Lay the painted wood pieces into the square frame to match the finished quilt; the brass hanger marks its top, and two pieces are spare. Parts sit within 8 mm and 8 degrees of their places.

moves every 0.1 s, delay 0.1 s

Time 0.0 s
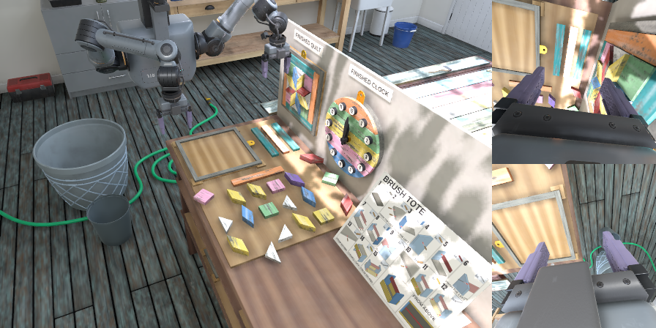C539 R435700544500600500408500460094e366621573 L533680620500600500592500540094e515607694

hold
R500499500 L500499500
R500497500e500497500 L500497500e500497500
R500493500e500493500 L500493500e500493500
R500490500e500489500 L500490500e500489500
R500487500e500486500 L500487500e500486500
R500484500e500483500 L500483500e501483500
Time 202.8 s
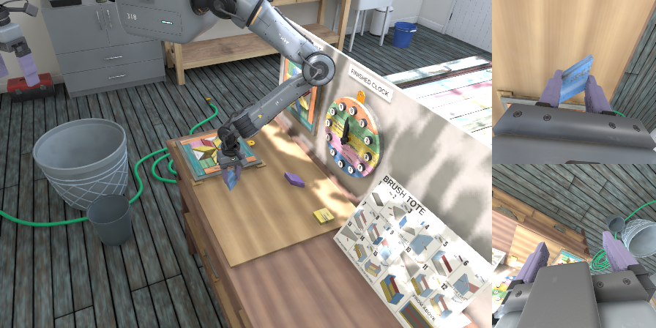C539 R363605455500600500409500541094e338526526 L484736520500600500403500475039e554625515

L468501562500530500500
L467501561500530501500
L468501560500530501500
L471502556500525500500
L474503552500518500500
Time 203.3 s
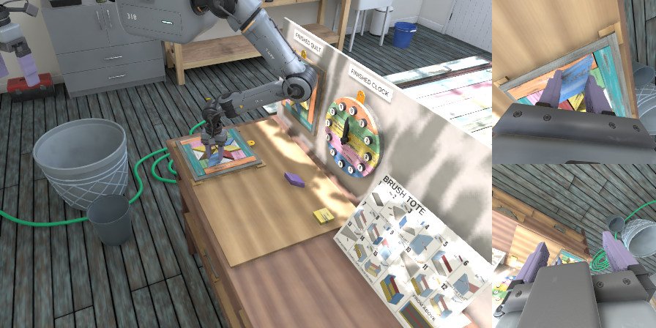C539 R363605455500600500409500541094e338526526 L466737553500600500404500528039e538642517

L478505544500510500500
L483508534
L490510521
L496509511
L499505504
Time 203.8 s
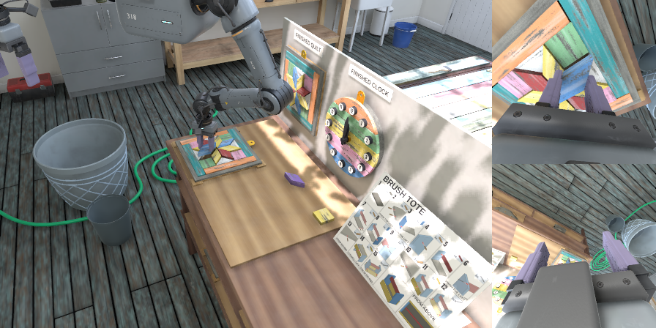C539 R363605455500600500409500541094e338526526 L459741569500600500407500537039e524652521

hold
hold
hold
L500503500
L500506500
L500506500
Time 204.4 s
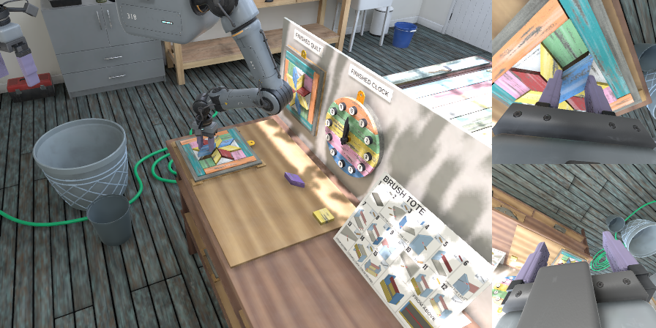C539 R363605455500600500409500541094e338526526 L458743569500600500407500536039e524652522

L500505500
L501505501
L503506502
L502507502
L501508500
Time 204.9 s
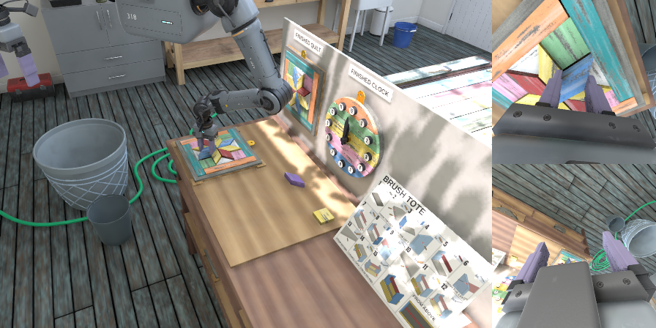C539 R363605455500600500409500541094e338526526 L459746569500600500407500536039e524652524

L499507499
L498505498500500500510
L499503498500500499507
L500502499
hold
